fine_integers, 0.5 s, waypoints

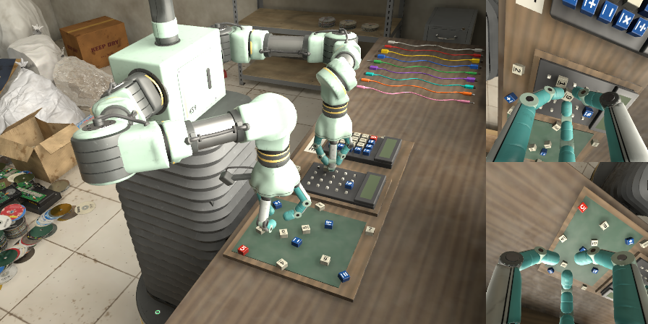R 473 -300 139, 0 0 -100, -1 100 0, 26, tips 0 -21 133, 18 10 133, -18 10 133. L 478 30 68, -1 1 -100, 65 76 0, 16, tips 0 18 146, 12 -7 146, -14 -9 147. Base. Camera 769 -892 744, -43 70 -57, 88 47 -8
47331,-29980,13902,-148,31399,9,2610,0,-2104,13253,1827,1045,13253,-1828,1045,13253,47789,2979,6806,-10761,-29407,-39,1602,0,1781,14635,1234,-676,14591,-1369,-857,14702,0,0,0

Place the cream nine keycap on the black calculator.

47321,-29976,13909,-150,31399,24,2607,0,-2116,13257,1803,1079,13242,-1804,1078,13242,51186,-915,6525,-8174,-30296,-88,72,0,1182,14432,749,-385,14398,-673,-173,14304,-2,-11,-2
